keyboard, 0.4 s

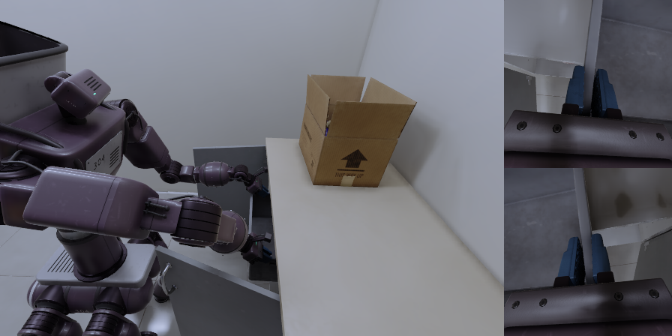R 91 780 555, 75 66 -2, -3 1 -100, 13. L 101 783 942, 73 68 -3, -3 0 -100, 13. Camera 1494, 2 55 83, 100 -4 0

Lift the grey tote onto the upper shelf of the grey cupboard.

R> d27 f13 s2 j1 x12 L> d27 f13 s1 i1 j1 x13
